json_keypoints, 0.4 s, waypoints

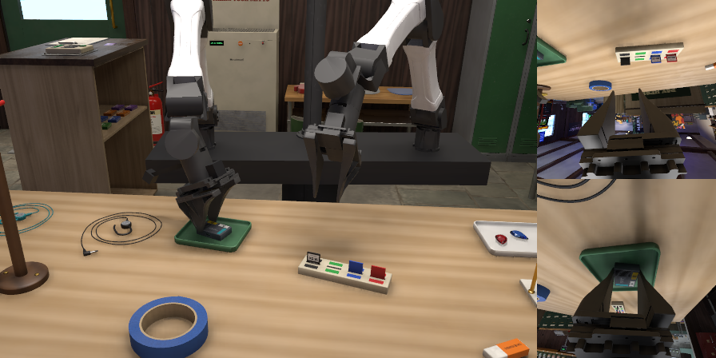R 427 -247 22, 20 37 -91, -87 50 1, 39. L 504 -12 125, 66 -28 -69, 36 93 -3, 40. Camera 1288 -108 484, -92 -1 -39, -1 100 0
{"right": {"points": [403.3, -291.6, 130.9, 453.1, -262.0, 21.8, 401.9, -232.8, 22.2]}, "left": {"points": [423.7, 20.8, 208.1, 514.3, 15.4, 124.1, 492.7, -40.3, 125.6]}}

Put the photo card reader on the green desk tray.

{"right": {"points": [403.2, -291.6, 130.9, 460.4, -266.2, 21.7, 394.5, -228.6, 22.3]}, "left": {"points": [423.3, 21.1, 207.5, 513.7, 15.9, 123.2, 492.0, -39.8, 124.6]}}
